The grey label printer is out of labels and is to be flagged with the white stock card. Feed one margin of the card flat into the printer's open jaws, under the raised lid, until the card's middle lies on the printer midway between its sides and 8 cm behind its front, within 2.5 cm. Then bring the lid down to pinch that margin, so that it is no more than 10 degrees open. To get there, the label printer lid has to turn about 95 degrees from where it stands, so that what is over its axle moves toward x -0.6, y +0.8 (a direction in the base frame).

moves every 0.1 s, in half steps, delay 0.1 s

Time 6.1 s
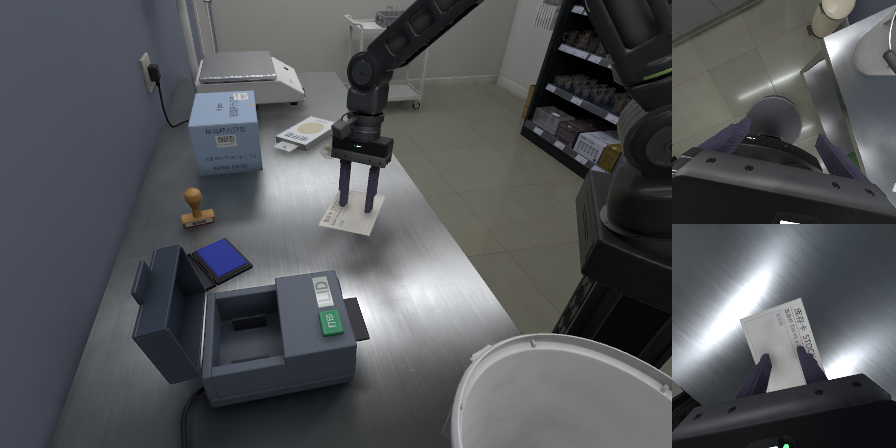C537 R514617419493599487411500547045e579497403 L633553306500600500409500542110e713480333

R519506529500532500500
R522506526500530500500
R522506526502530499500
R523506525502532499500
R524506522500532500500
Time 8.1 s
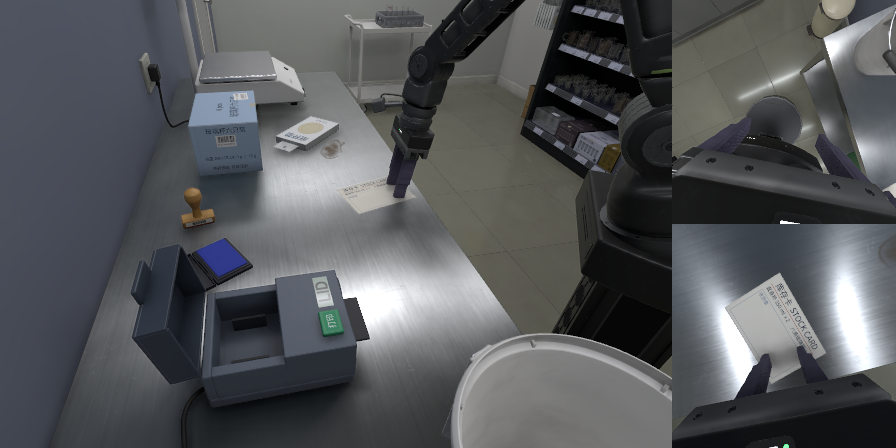C537 R539617436486599498485500599045e592489399 L633553306500600500409500542110e713480333

R538508505
R536508506
R535508505
R525508502
hold
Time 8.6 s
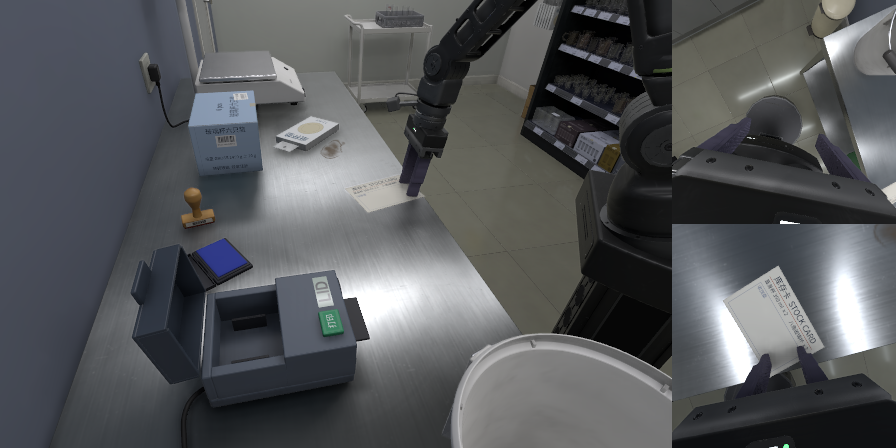C537 R545617437486599498486500599045e594487398 L633553306500600500409500542110e713480333

R510508499
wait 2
R507492499
R504478499500498500500
R483462496500488500500
R464458491500476500500
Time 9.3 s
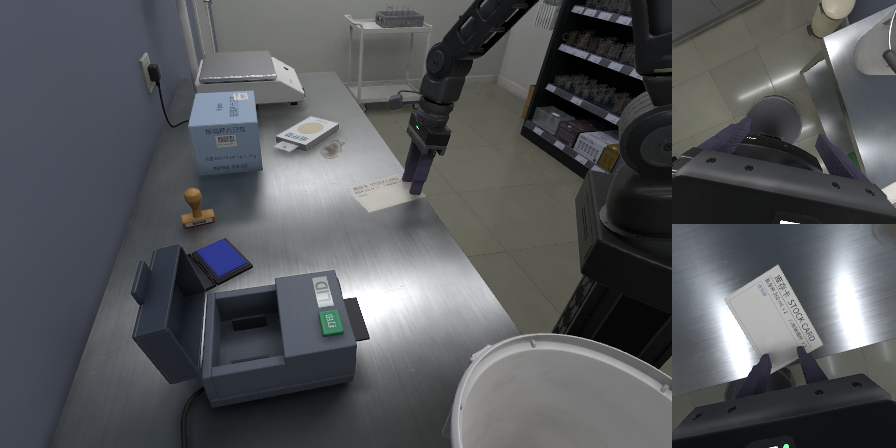C537 R545615437486599498484500599045e597486397 L633553306500600500409500542110e713480333

R446474488500470500500
R440496488500468500500
R451508491500474500500
R468508493500482500500
R485504494 L504500499
